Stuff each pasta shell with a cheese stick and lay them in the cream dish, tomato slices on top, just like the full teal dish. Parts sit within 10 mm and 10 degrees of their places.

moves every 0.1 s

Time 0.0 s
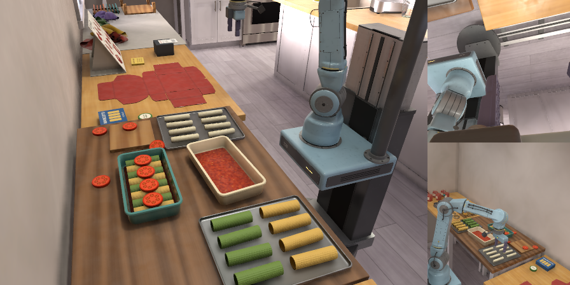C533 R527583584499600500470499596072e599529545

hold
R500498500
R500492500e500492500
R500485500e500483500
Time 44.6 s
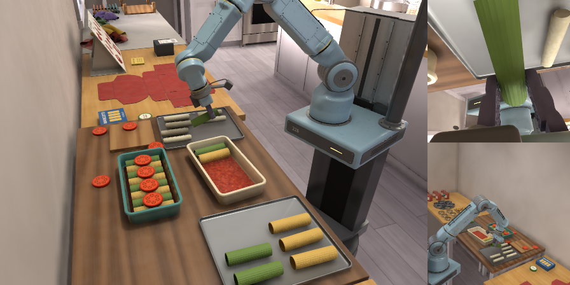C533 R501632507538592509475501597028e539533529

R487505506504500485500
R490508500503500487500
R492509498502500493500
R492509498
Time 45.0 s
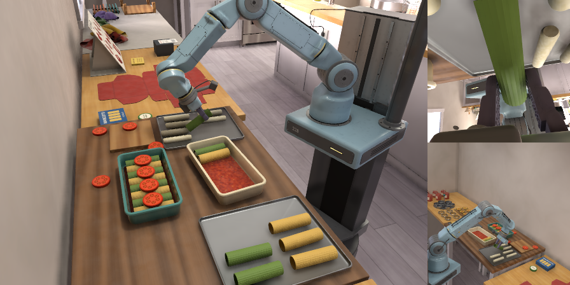C533 R496635509553583513475501597028e530544526

R494506499500500501500
R495505499499500504500
R499506500497500509500
R502508500496500514500
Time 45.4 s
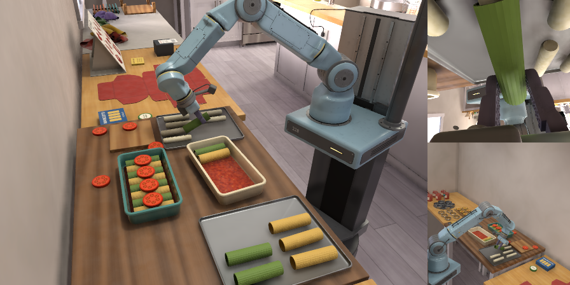C533 R494638508548587512475501597028e530544527

R502509500496500516500
R499509499496500515500
R496507499497500512500
R496505500498500509500
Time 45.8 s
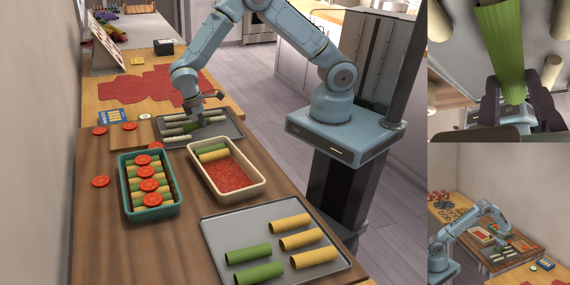C533 R494642508528596507474501597028e535538529

R498503500499500506500
R499501500
hold
hold
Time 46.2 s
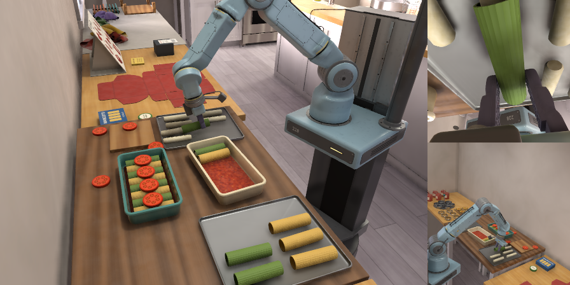C533 R493643508523597506474500597028e536537529

hold
R492501498500501501500
R484502496499501502500
R479503495499500503500e492510501
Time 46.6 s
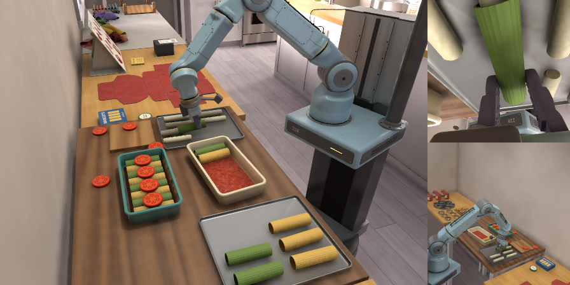C533 R489643507521598505475501597028e535539529

R476503494499500504500e491512500
R474503493499500504500e491512497
R475502493499500503500e491513496
R480501495500500502500e492511497
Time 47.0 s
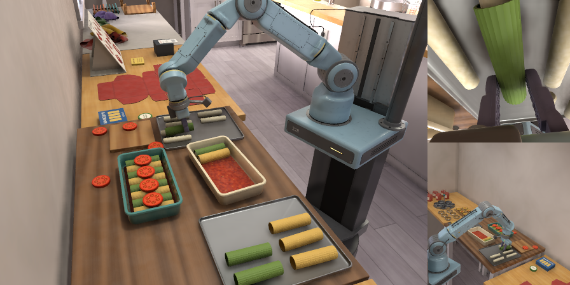C533 R478644504516599504475501597028e530544528

R485501496e494509497
R492500498
hold
R499500500
